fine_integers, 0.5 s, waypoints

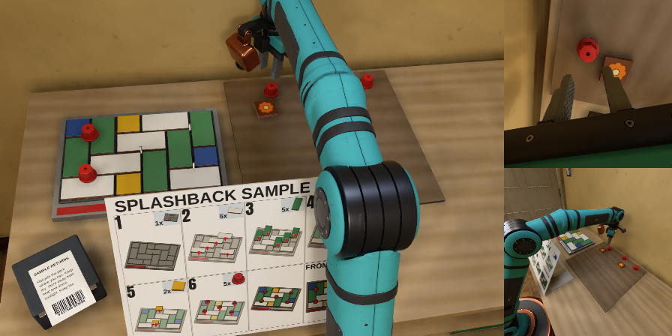R 911 -134 95, 0 0 -100, -94 -33 0, 36. Base. Camera 111 231 884, 54 -24 -81, -32 -95 6
91097,-13445,9508,-25617,18126,57,3595,0,0,0

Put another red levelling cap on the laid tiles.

91176,-14698,2939,-26848,16266,39,3595,4,-11,1
